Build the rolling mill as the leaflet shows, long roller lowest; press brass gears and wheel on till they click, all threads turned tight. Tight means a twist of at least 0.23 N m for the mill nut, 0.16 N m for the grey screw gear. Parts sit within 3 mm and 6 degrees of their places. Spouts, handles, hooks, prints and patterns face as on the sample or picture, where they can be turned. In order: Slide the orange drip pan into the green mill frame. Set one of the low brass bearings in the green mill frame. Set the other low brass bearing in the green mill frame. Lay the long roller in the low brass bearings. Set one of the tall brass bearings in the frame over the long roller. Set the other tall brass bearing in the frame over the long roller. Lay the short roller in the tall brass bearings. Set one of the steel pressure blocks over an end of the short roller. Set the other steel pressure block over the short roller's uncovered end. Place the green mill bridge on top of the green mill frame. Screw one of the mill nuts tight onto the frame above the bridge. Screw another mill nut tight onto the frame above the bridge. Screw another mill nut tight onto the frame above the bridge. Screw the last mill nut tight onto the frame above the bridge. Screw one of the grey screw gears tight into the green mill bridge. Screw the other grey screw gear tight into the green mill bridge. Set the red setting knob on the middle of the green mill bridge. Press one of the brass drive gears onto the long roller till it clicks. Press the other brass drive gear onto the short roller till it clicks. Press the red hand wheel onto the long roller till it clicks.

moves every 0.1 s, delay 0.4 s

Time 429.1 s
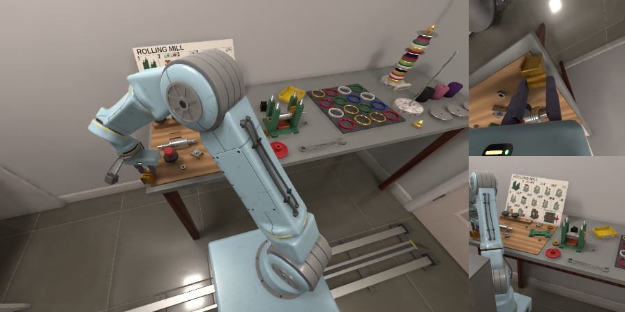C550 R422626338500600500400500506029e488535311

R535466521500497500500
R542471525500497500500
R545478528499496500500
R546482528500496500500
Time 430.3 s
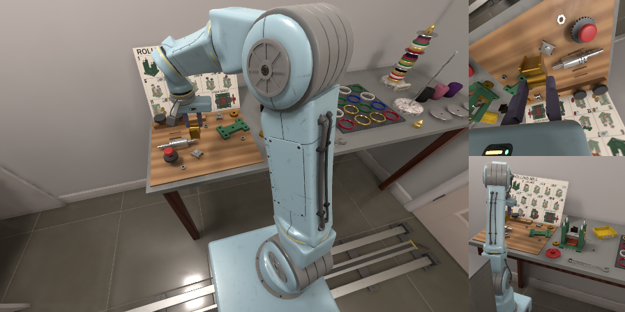C550 R466597364500600499400500493029e516521306

R549493531500496499500
R549494529500496500500
R550493529500496500500
R548494530500496500500
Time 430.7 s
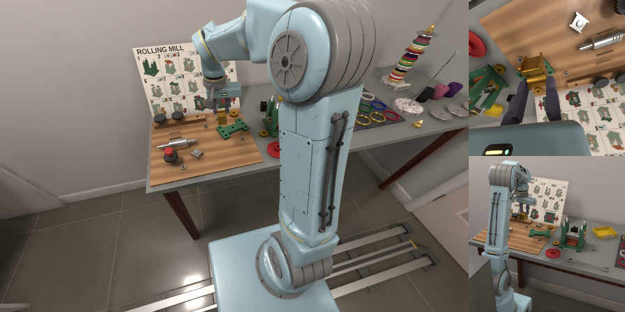C550 R488593377499600499401499488029e524521307

R548494530500497500500e518508519
R548495529500497500500
R544496526
R536497522501498499500
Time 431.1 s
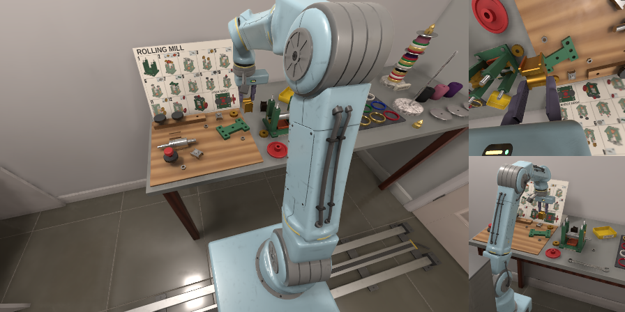C550 R510591390499600499402499481029e530522312

R526499515
R515502509500500500500
R506501504
hold
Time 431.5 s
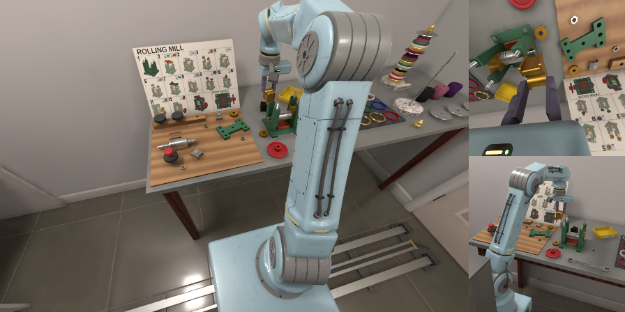C550 R530589402499600499403499477029e537526321

hold
hold
R500503499
R500507498
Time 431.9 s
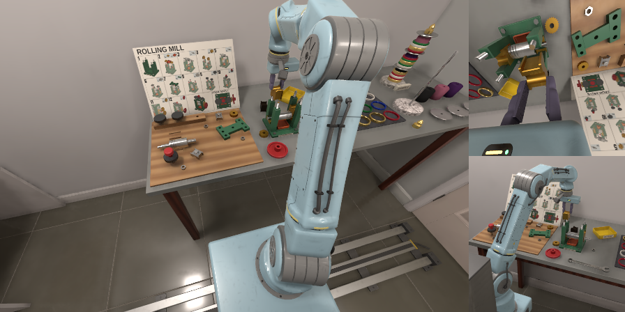C550 R536590405499600499403499477029e540528324

R500511498
R500513499
R500511500
R500507500
R500506500
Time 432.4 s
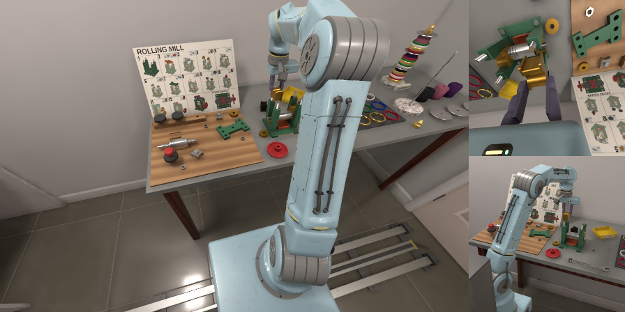C550 R536591405499600499403499477029e540528324

R500506500
R500508500
R500511499
R500515500
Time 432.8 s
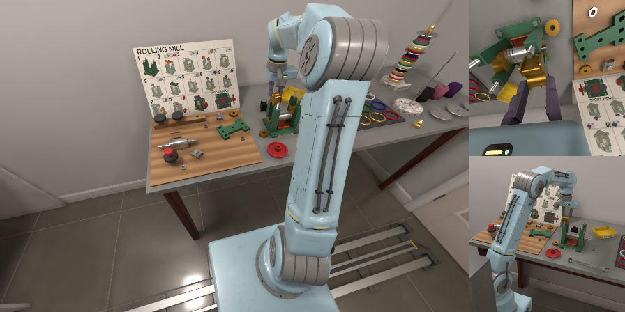C550 R536596405499600499403499477029e540529325

R500517500
R500519500
R500518500
R500516500
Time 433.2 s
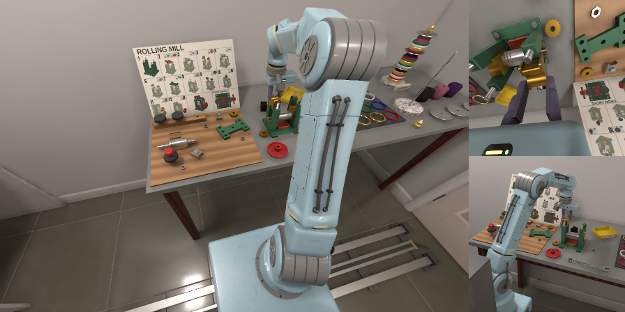C550 R536601405499600499403499477029e540529326

R500512499
R500508499
R500505500
R500503500
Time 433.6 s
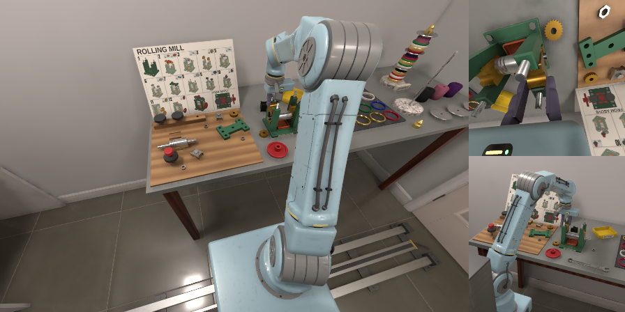C550 R536609405499600499403499477029e540531328

R500503500
hold
hold
R500499500
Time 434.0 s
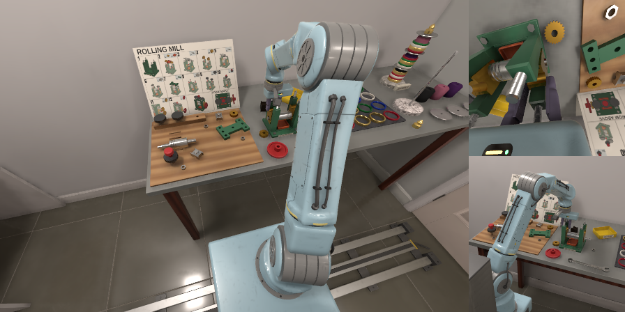C550 R536613404499600499403499477029e540531329

hold
hold
hold
R500500500500500500510
R500500500500500500507
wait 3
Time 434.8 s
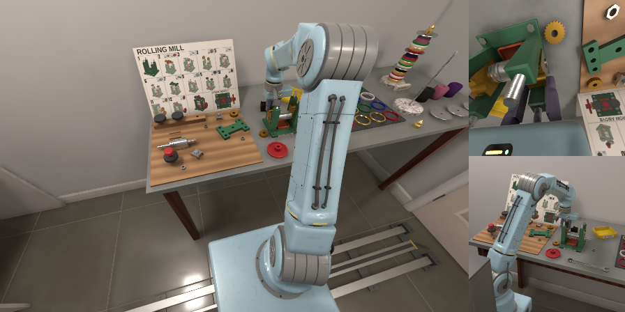C550 R536614405499600499403499477029e540532329

R499498500
R498492499
R499481499
R500472500
R500465500
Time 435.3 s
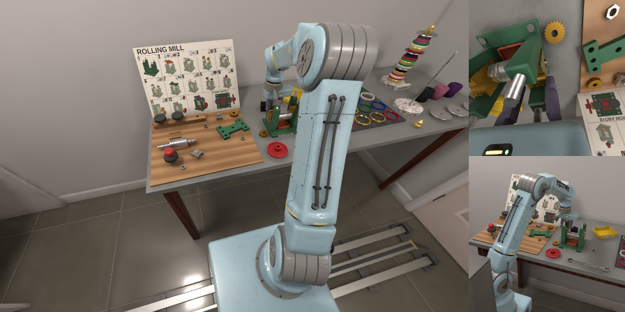C550 R536614405499600499403499477036e540532329

R500463500
R500464500
R496468499499499500515
R487477495499498500500
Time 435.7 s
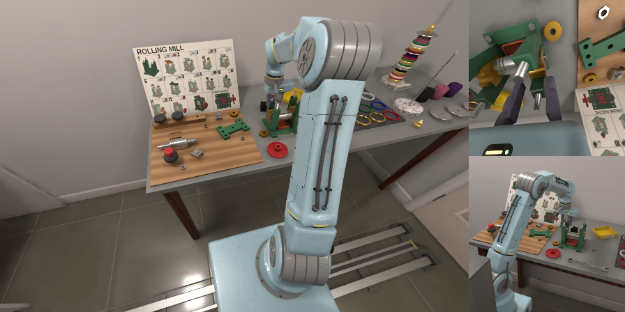C550 R535606404499600499403499477036e540530327

R476486490500494500500
R464493485501486500500
R455500481500479500500
R449505479500475500500
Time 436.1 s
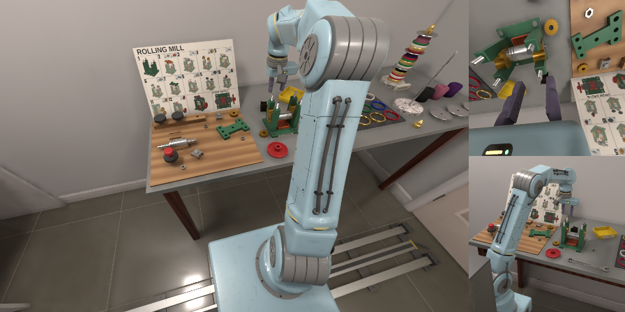C550 R535591404499600499403499476036e539528324

R448508478500473500500
R448511478500472500500
R448514478500471500500
R449516479500472501500
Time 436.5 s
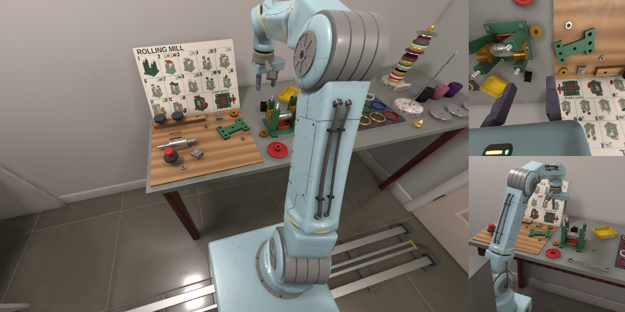C550 R520587398500600499409499458051e535525319

R450518479500472501500
R450521479500472500500
R450522479500472500500
R451524480500472500500
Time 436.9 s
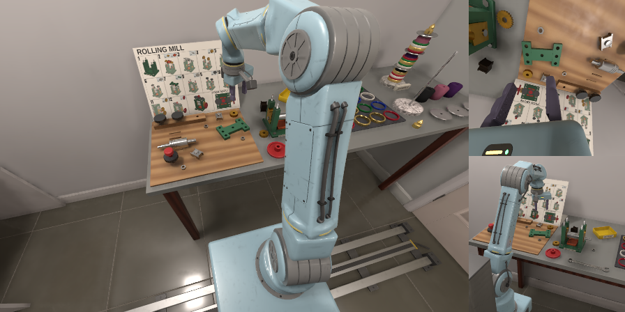C550 R497592389500600499435499424051e529524316

R454525481500473500500
R455527481500473500500
R457528482500475500500
R464526484500481501500
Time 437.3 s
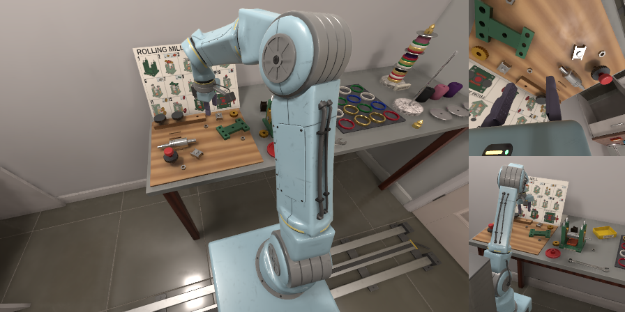C550 R474601380500600499473499404051e522526318

R472522488500488501500e486512512
R483516493501495500500
R491511497
R497505498500500500500
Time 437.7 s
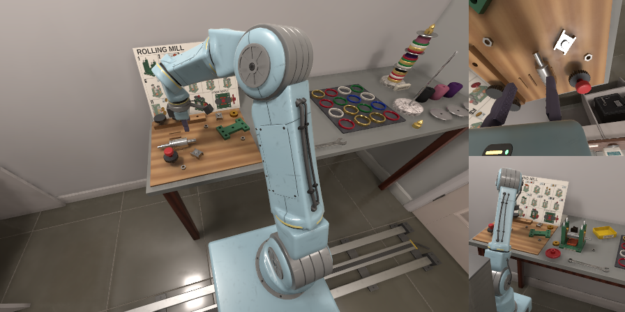C550 R454612372501600499514499401051e513531324

R500501500
hold
hold
R500505502
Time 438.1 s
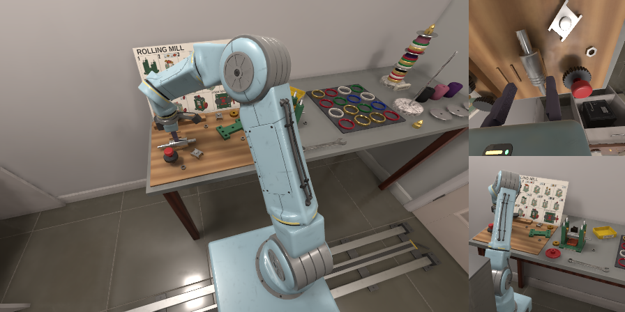C550 R446620368501600500525499403051e508535328

R500511503500501501500
R500517503
R500518502
R499517501
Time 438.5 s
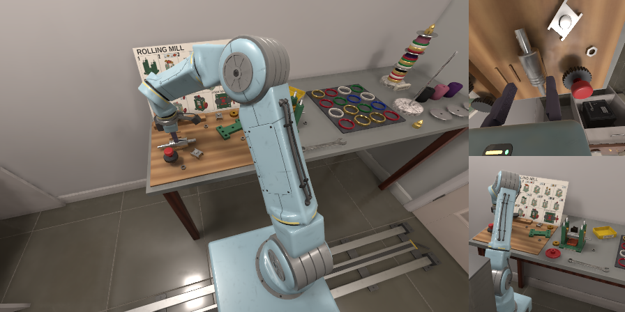C550 R445621368501600499525499403051e507535328

R500514501
R500511501
R499509501500500500460
R499505501500500500460
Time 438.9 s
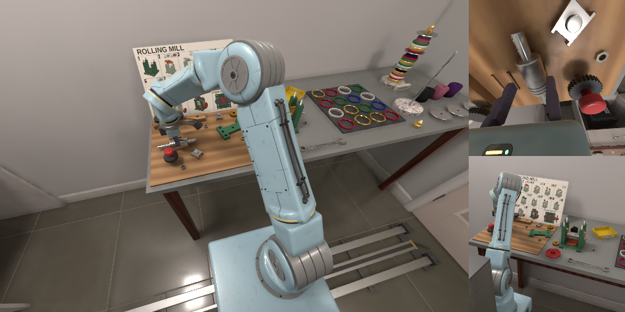C550 R445628369500600499524499403051e507538330

R500501501500500500460
R500499500500500500460
hold
hold
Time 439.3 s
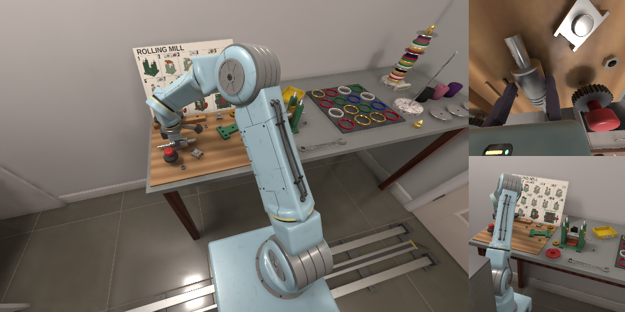C550 R445633370500600499524499403046e505540333

hold
R500494500
R502488500
R507481503501502501500
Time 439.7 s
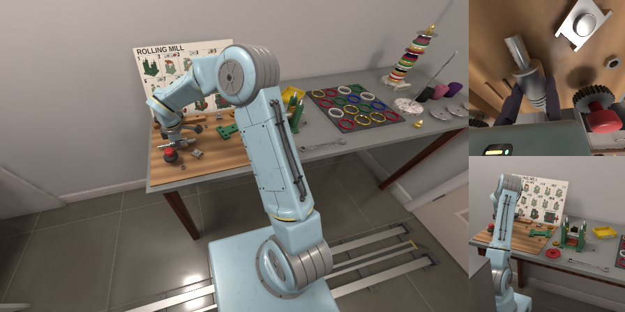C550 R445633370500600499524499403037e505540333

R514477506501505501500
R525473510501514500500
R534472513500523500500
R541473516500534500500
R546473519500543500500
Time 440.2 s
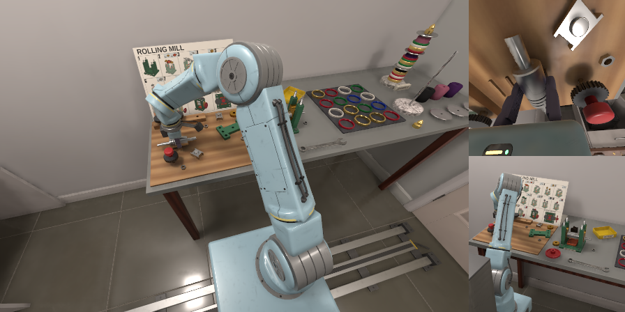C550 R447629370500600499523499403037e507538331

R547474518500545500500
R549474519500546499500
R551475520500548499500
R551476520501547499500
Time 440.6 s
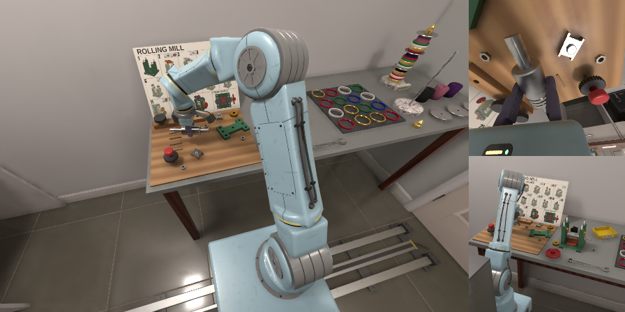C550 R461618375500600499488499401037e515532325

R551477520501547499500
R551477521500547500500
R551479521500547500500
R552480521500547499500
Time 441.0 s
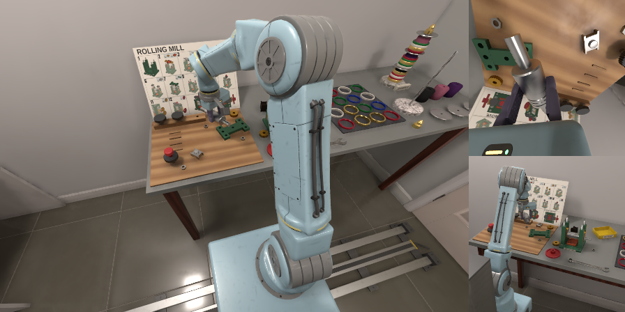C550 R482608384500600499426499433037e522526319

R552481520500546499500
R553483521500547499500
R554486521500548499500
R552489520500546499500
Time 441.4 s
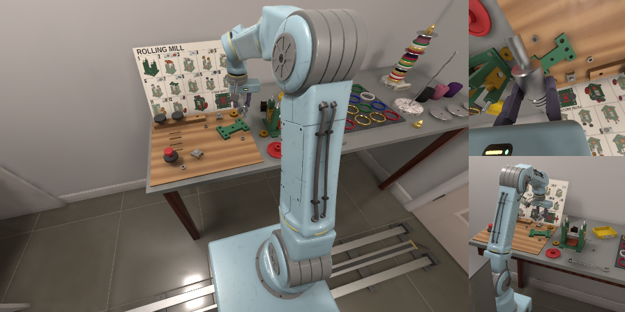C550 R505599392499600499400499499037e527525317

R548494519500541500500
R544500517500536500500
R535510514499527500500
R526517510499517499500
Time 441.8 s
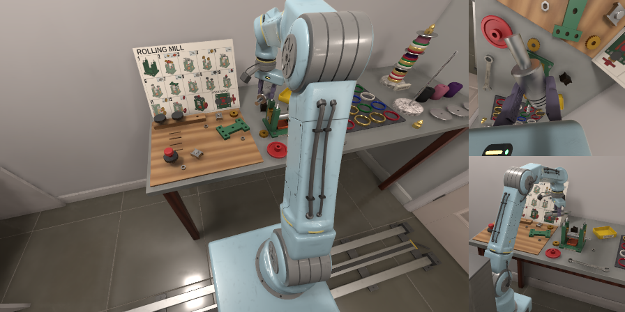C550 R528592401500600500424500565037e531526321

R515517505500508499500
R506512501500503500500
R501505499
hold
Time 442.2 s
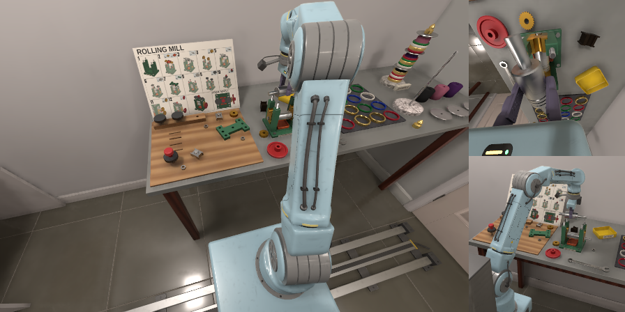C550 R547593409499600500469500595037e535531329

hold
hold
R500501500
R500505500e503501501
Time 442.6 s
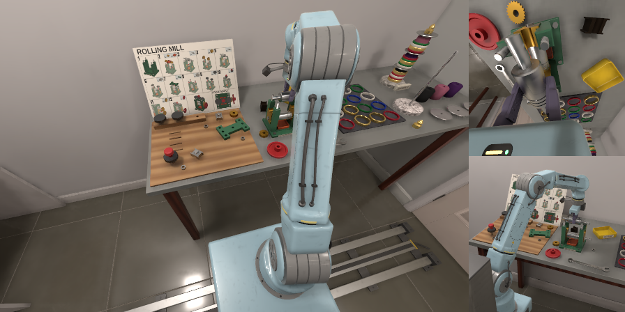C550 R551600410500600500477500597037e536533331

R500511499499501499500e503501502
R500514499e500502503
R499513500
R499509500
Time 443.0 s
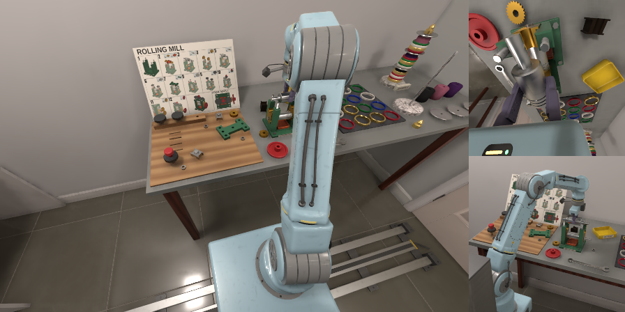C550 R551601410500600500477500597037e536533331

R500505499
R500504499
R500504499
R500504499
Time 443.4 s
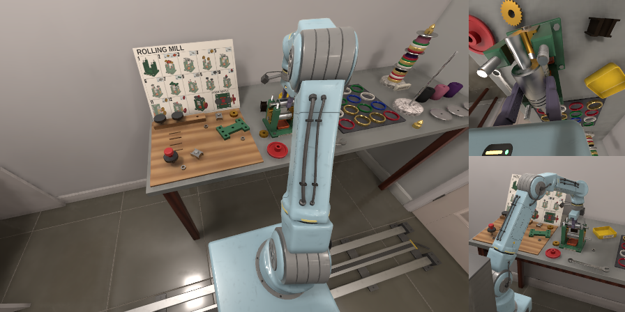C550 R551607410500600499477501597037e537534333

R500504500
R500504500
R500503499
R500502499
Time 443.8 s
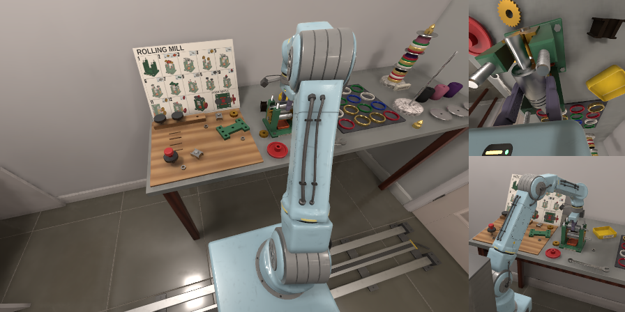C550 R551611410500600499477501597037e537534333

R500502499
R500502500
hold
hold
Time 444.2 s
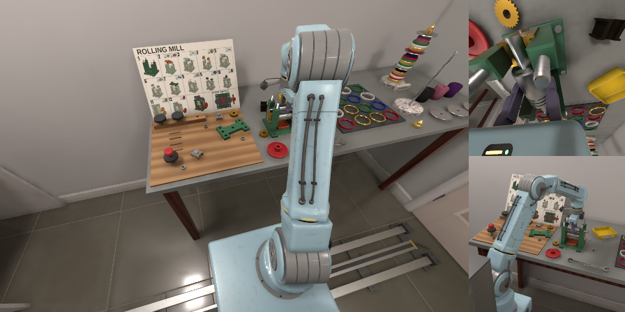C550 R551613410500600499477501597037e537535334

R500498500
hold
hold
hold
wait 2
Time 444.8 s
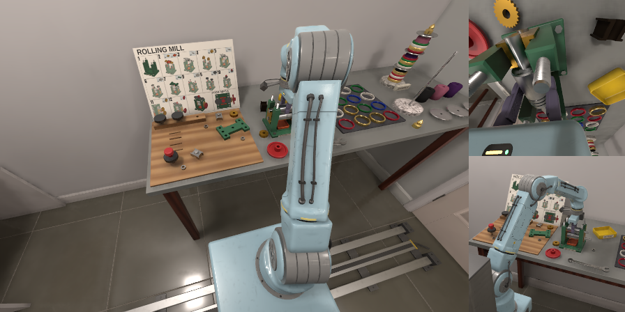C550 R551614410500600499477501597037e537535335

hold
hold
R500500500500500500510
R500500500500500500507
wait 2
R500500500
R500498501
R500494501
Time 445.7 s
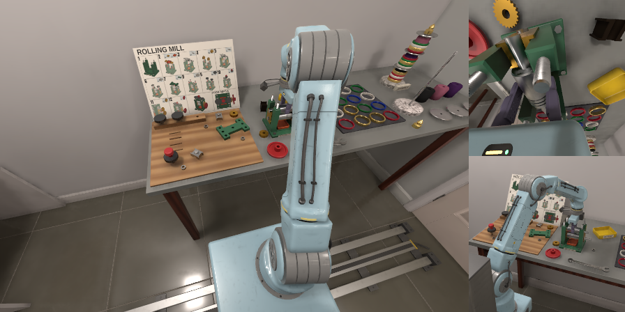C550 R551614410500600499477501597043e537535335

R499483501
R496472500500498500484
R488467501501493500500
R477469502500486500500
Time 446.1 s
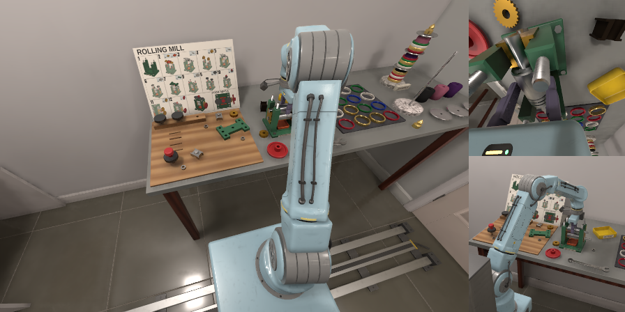C550 R551613410500600499477501597044e537535335

R463476504499478500500
R451483505500472500500
R443492506500468500500
R442501506500467500500
